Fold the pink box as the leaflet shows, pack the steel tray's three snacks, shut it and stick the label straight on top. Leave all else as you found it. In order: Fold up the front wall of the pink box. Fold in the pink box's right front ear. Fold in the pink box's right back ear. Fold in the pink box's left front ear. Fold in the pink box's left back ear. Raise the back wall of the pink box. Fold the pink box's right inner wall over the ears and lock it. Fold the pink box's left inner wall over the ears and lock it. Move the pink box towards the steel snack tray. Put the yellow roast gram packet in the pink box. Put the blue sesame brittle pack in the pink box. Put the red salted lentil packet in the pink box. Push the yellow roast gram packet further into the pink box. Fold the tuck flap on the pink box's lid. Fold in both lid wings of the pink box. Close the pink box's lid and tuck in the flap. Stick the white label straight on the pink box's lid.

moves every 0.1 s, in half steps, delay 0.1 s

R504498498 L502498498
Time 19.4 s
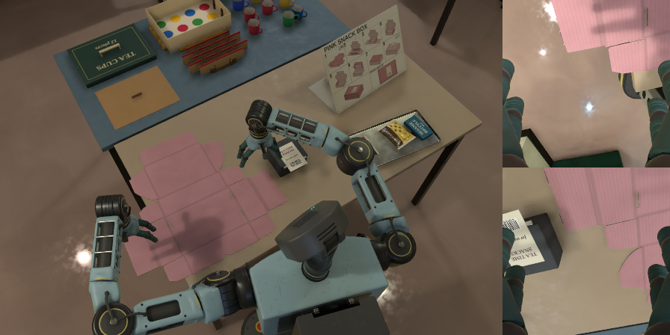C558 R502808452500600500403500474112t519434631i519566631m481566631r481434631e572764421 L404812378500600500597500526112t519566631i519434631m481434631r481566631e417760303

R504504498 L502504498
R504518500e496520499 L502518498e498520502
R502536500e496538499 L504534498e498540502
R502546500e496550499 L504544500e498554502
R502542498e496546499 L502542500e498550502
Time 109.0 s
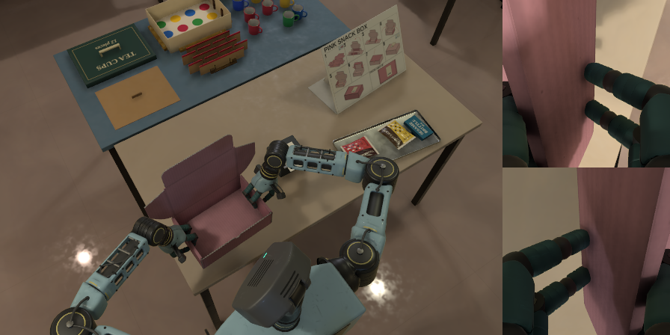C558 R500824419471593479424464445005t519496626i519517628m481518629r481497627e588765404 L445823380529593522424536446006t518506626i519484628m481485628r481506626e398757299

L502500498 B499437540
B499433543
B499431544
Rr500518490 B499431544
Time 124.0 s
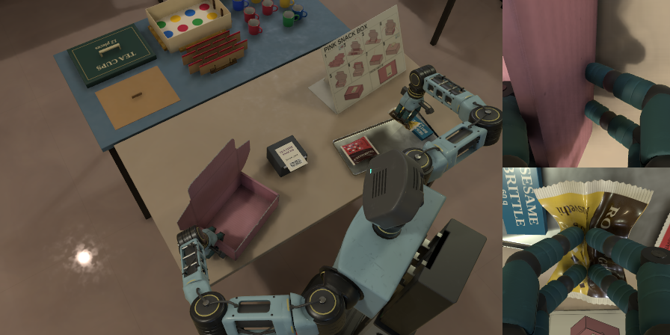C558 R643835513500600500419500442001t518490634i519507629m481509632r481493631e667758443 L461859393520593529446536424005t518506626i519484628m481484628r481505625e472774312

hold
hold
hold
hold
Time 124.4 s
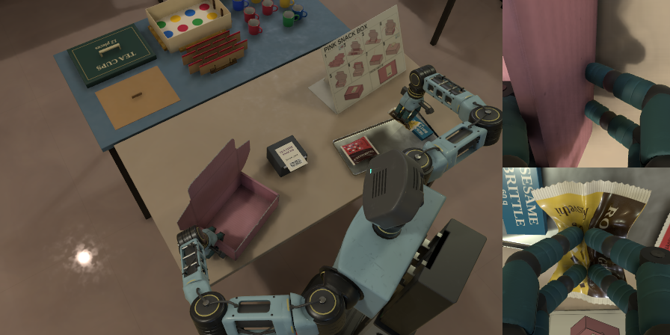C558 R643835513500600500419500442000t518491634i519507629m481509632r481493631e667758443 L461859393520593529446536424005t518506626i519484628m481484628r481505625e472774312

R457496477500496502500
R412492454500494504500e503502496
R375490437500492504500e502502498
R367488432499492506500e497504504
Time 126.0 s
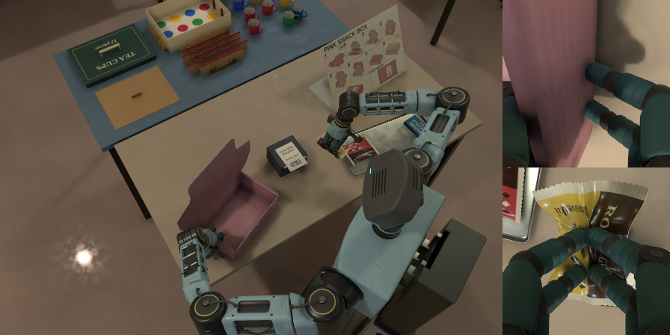C558 R567829476489599498430491430000t518497631i519507630m481509632r481493631e649760463 L461859393520593529446536424005t518506626i519484628m481484628r481505625e472774312

R367490432499492508500e382504555
R367488432499492508500
R367488432501492508500
R368490429499492506500
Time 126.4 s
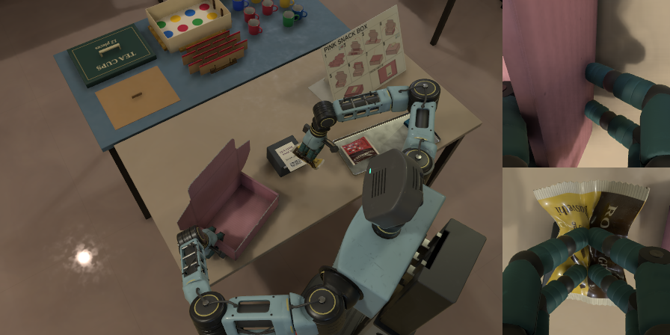C558 R544828465486599497433488426000t518497631i519508630m481509631r481493631e630761473 L461859393520593529446536424005t518506626i519484628m481484628r481505625e472774312

R370492425499492506500
R375496419499492508500e367502502
R382502410501492508500e370500492
R387506403501492508500
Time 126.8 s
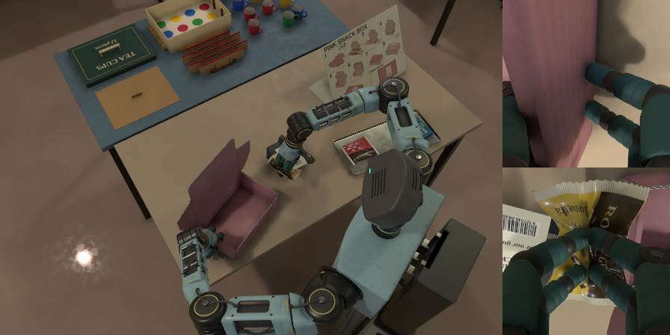C558 R522827452483598496437486424000t519497631i519508630m481509631r481493631e607762476 L461859393520593529446536424005t518506626i519484628m481484628r481505625e472774312

R389508399499492508500
R391510397499492508500
R391510397499492508500
R391508399499492508500
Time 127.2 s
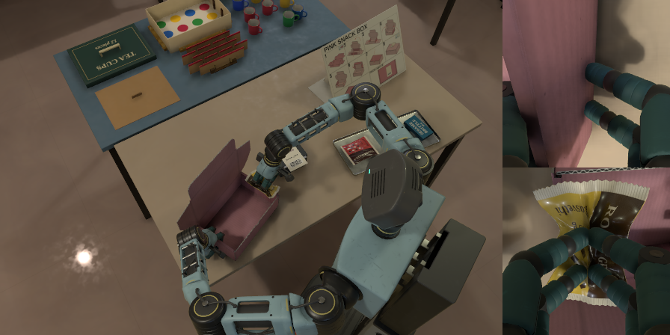C558 R503829436480598495441483421000t519497631i519508630m481509631r481493631e586763472 L461859393520593529446536424005t518506626i519484628m481484628r481505625e472774312

R391508399499492508500e387510429
R393512400499492508500
R404524409499492504500
R418542421496494500500
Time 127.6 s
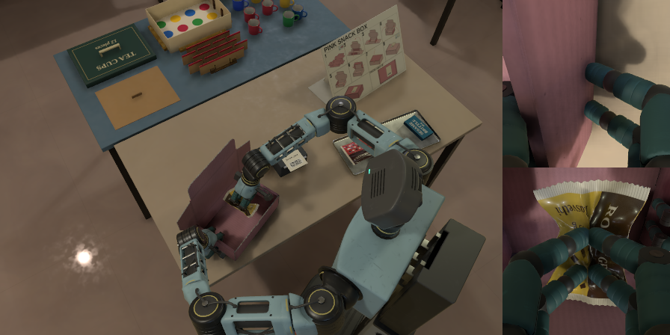C558 R485831419477597493446481418000t519497631i519508630m481509631r481493631e566765461 L461859393520593529446536424005t518506626i519484628m481484628r481505625e472774311

R441572445491496493500
R464598468488498487500 Lr500487493
R482610488486500486500
R494604499488500485500 Lm500514494
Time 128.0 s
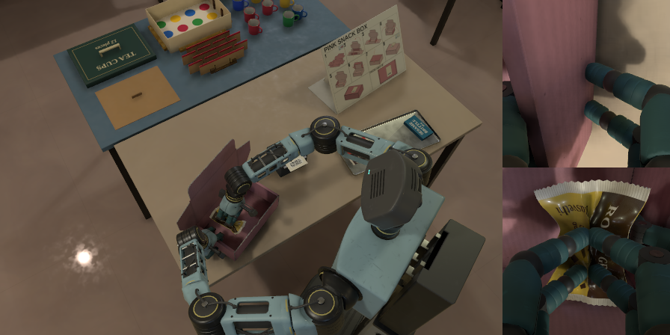C558 R475843409482598488447480418000t519497631i519508630m481509631r481493631e554772447 L461859393520593529446536424005t518506626i519484628m481484628r481505625e472774311

R500584502
R502562504497500494500
R502536504
R502516502
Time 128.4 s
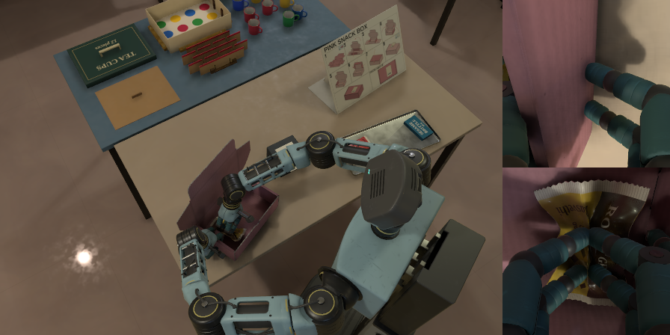C558 R474857409488598483446479419000t519497631i519508630m481509631r481493631e552781439 L461859393520593529446536424005t518506626i519484628m481484628r481505625e472774311

hold
Li500512495
hold
hold
hold
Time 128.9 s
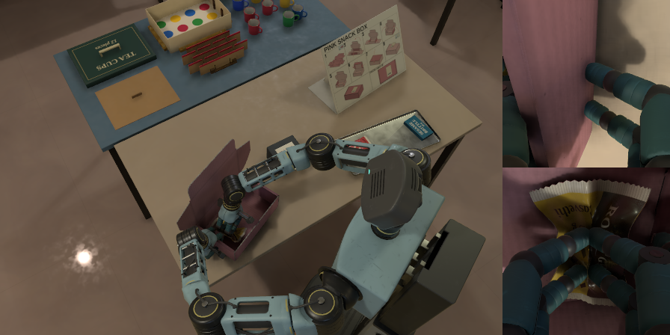C558 R474858409488598483445479419000t519497631i519508630m481509631r481493631e552782438 L461859393520593529446536424005t518506626i519484628m481484628r481505625e472774311

hold
R502500502
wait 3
Rt500510495
Rt500504497i500491495m500489494r500510494
Rt500491499i500504499m500502498r500496498
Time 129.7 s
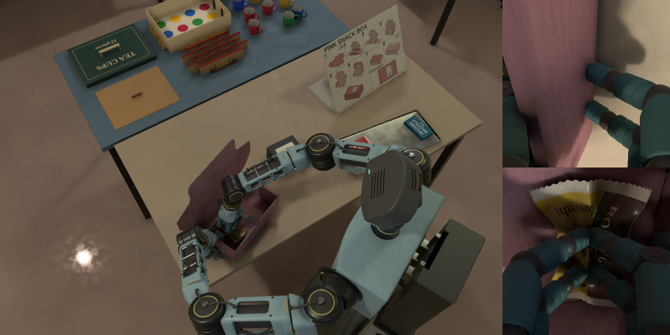C558 R474858409488598483445480419000t519497631i519508630m481509631r481493631e552782438 L461859393520593529446536424005t518506626i519484628m481484628r481505625e472774311

Rt500483501i500513501m500513500r500485500
Rt500481501i500516501m500515500r500483501
Rt500486501i500516501m500514501r500485501
Rt500494500i500512500m500507500r500493500
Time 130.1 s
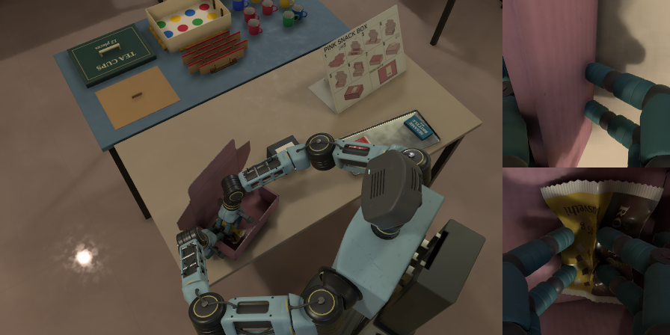C558 R474858409488598483445480419023t519480631i519519631m481519631r481481631e552782438 L461859393520593529446536424005t518506626i519484628m481484628r481505625e472774311

Ri500508500m500502500r500498500
hold
Ri500502500
Ri500501500
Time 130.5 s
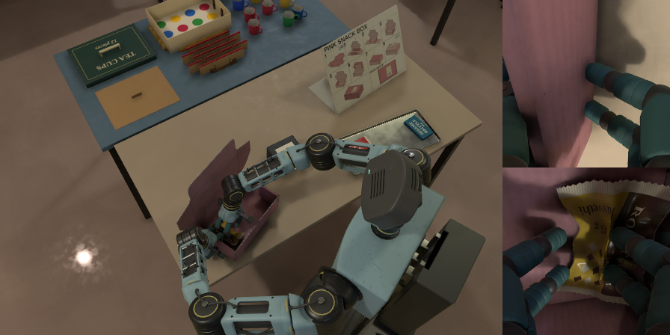C558 R474858409488598483445480419034t519477631i519527631m481524631r481477631e552782438 L461859393520593529446536424005t518506626i519484628m481484628r481505625e472774311

Ri500499500
hold
Ri500498500
Ri500498500
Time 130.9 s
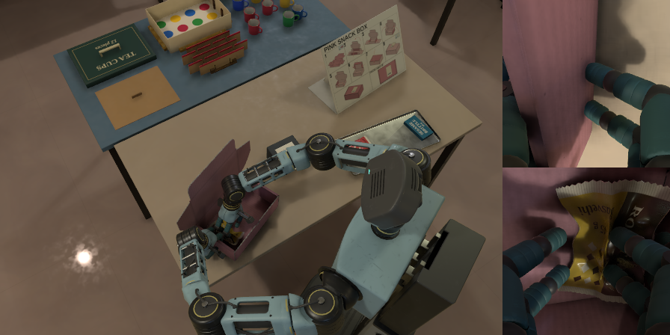C558 R474858409488598483445479419034t519477631i519527631m481524631r481477631e552782438 L461859393520593530446536424005t518506626i519484628m481484628r481505625e472774311

Ri500498500
Ri500497500
hold
hold
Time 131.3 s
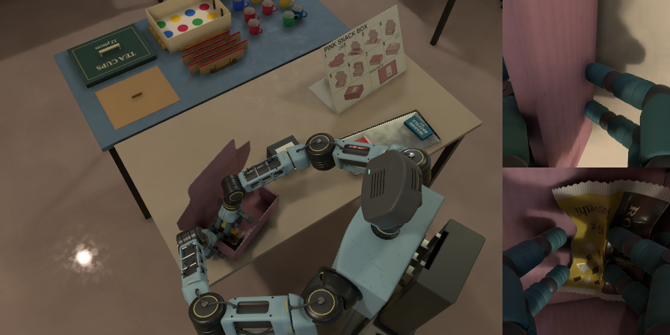C558 R474858409488598483445480419031t519477631i519524631m481523631r481477631e552782438 L461859393520593529446536424005t518506626i519484628m481484628r481505625e472774311

Ri500498500
hold
R502492502t500495500i500504500m500505500r500495500
R504452501505500509500t500483500i500519500m500517500r500483500e506468532
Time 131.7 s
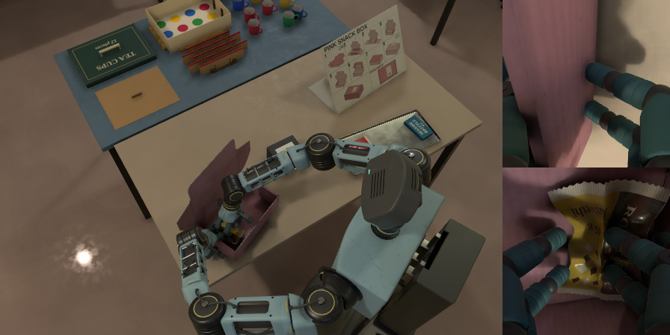C558 R474858409488598483445480419030t519477631i519523631m481523631r481477631e552782438 L461859393520593529446536424005t518506626i519484628m481484628r481505625e472774311

R508402503512500519500t500481500i500525499m500520500r500481500e520440562
R524378515515502522500i500525499m500517500e530426581
R542384531512502519500i500519498m500509500e547432585 Lt500490497i500518492m500518492r500483492
R568412560509504509500i500508499m500503500e565444589
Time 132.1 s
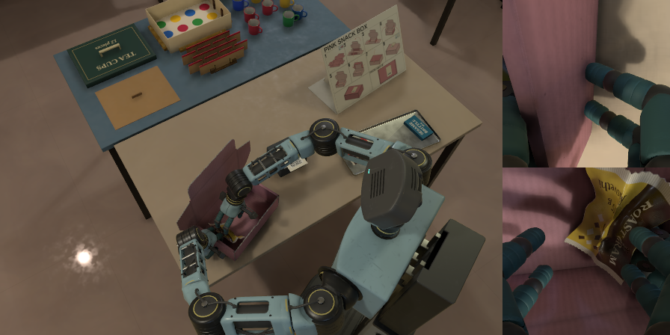C558 R476843411479597490447480418071t519458631i519546631m481542631r481460631e555775446 L461859393520593530446536424005t518506626i519485628m481484628r481505625e472774311

R591440582504506501500i500497500
R609460600502508498500i500493501r500499500 Lt500489496i500519492m500520492r500482491
R618472606501508494500i500493501
R620474610501508492500 Li500520491
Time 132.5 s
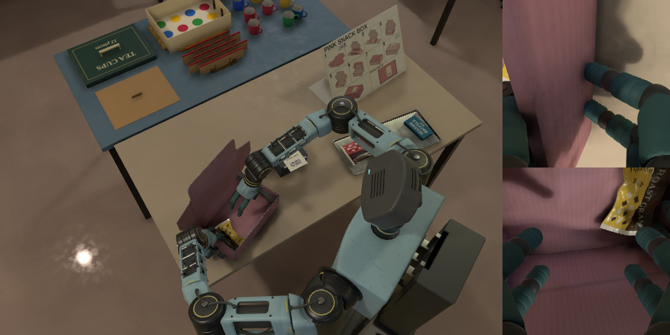C558 R490833424475597494445481419073t519457631i519547631m481543631r481458631e568767462 L460859393520593529446536424004t518504627i519484628m481484628r481504626e472774311

R620478610501508492500e626480559 Lt500489495i500521491m500521491r500481490
R620478610501508492500e631476548
R622478608501508492500i500499500
R625482602499508492500
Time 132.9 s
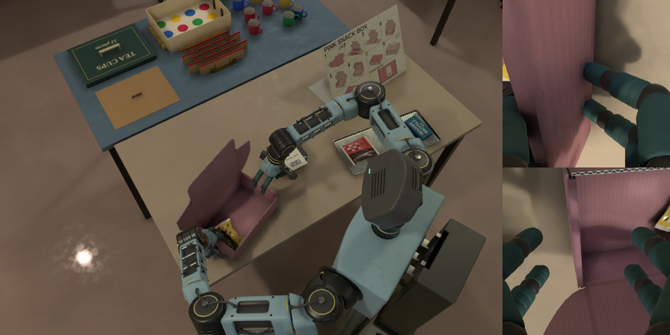C558 R511829443478597495440483422070t519457631i519544631m481543631r481457631e590763473 L461859393520594529446535424004t518504627i519483629m481483629r481504627e472774312

R630486595499508492500
R639494582501510492500
R646502573501510492500
R649506564501508492500
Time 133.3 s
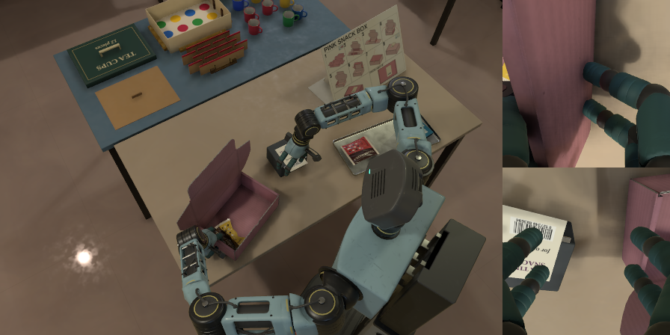C558 R533827458481598496436485425070t519457631i519543631m481543631r481457631e614762476 L461859393520594529446535424004t518504627i519483629m481483629r481503627e472774311

R652510560501508492500 Lt500489495i500522490m500522490r500481489
R654510558501508492500
R654510558501508492500
R654510560501508492500
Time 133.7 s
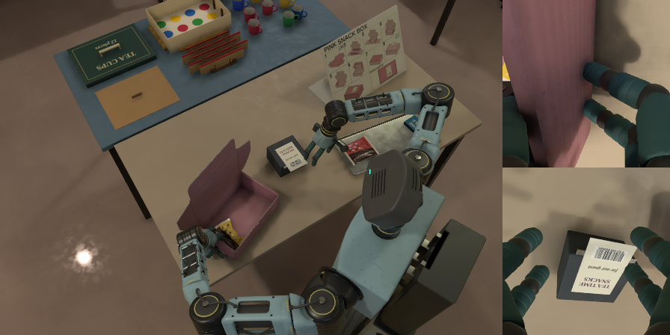C558 R558828468484599497432487428070t519457631i519543631m481543631r481457631e639761469 L461859393520594529446535424004t518504627i519483629m481483629r481503627e472774311

R654510560501510490500
R654510558501510490500e592494412 Le502504502
R654510558501510492500
R654510558501508492500
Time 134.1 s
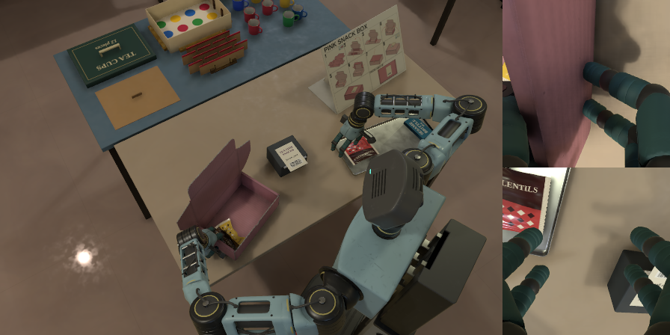C558 R584830478488599498428490432070t519457631i519543631m481543631r481457631e659759455 L461859393520594529446535424004t518504628i519483629m481483629r481503627e472774312

R654510558501508492500
R654510558501508492500e544496430
R654510558501508492500
R656510559501510492500
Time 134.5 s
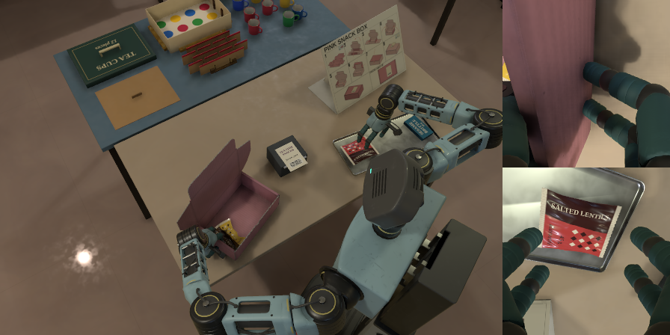C558 R609832488491600499424492435070t519457631i519543631m481543631r481457631e669758441 L461859393520594529445535424004t518504628i519483629m481483629r481503627e472774312

R656510557501508492500
R656508557501510492500e513500472
R654508558501508492500e506504485
R656508557501510492500e502508498
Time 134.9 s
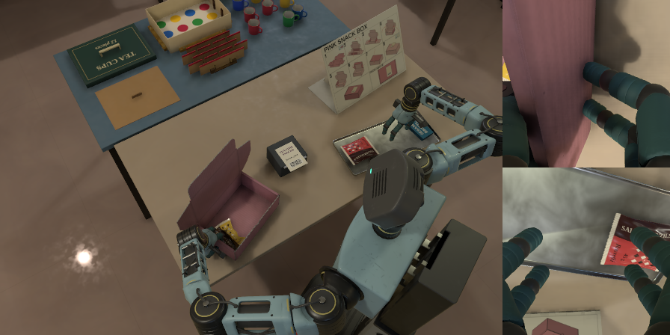C558 R635833498494600499421495439070t519457631i519543631m481543631r481457631e672758434 L461859393520594529445535424004t518504628i519483629m481483629r481503627e472774312

R656508557501508492500e497506510
R654508558503508492500e491506523
R650508556503508492500e484512530
R610504539
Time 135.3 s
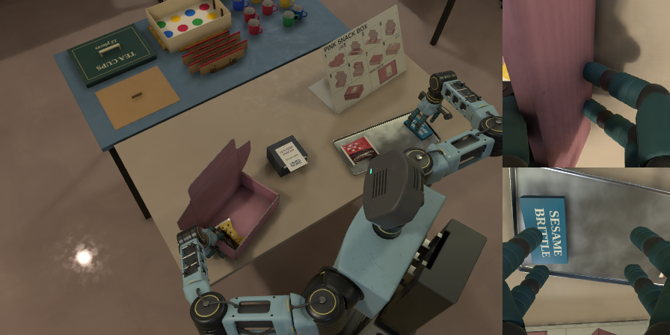C558 R661835508497600499418497443070t519457631i519543631m481543631r481457631e672759435 L461859393520594529445535424004t518504628i519483629m481483629r481503627e472774312

R561500521 L502504498502500498500
R521498506501502496500
L502504498
R502498498
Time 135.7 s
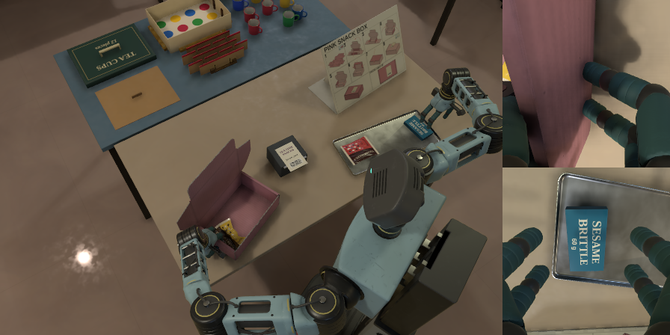C558 R671836512499600500417499445070t519457631i519543631m481543631r481457631e670761438 L461859393520593529446536424004t518504628i519483629m481483629r481503627e472775312

hold
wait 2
R500498496
hold
hold
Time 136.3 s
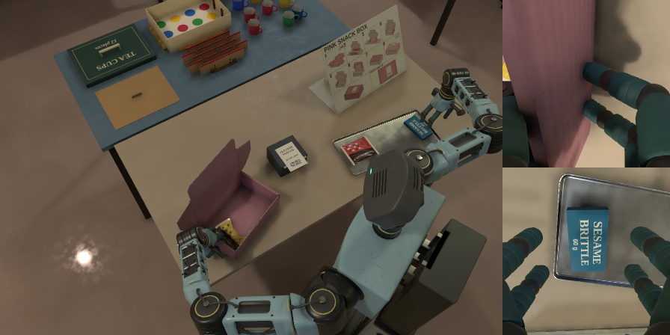C558 R671836512500600500417500445070t519457631i519543631m481543631r481457631e670761438 L461859393520593529446536424004t518504628i519483629m481483629r481503627e472775312

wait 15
R484532518
R470566536
R461592547
R467594540
